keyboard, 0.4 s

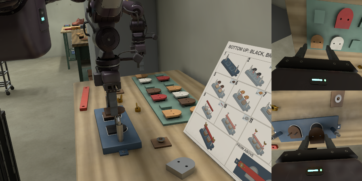R -91 302 765, 0 100 0, 22 0 -97, 53. L 1 328 1376, 0 100 0, 18 0 -98, 67. Base. Camera 398, -2 31 95, 100 7 0

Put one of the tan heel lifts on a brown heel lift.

R> d1 f7 x10 L> a1 f7
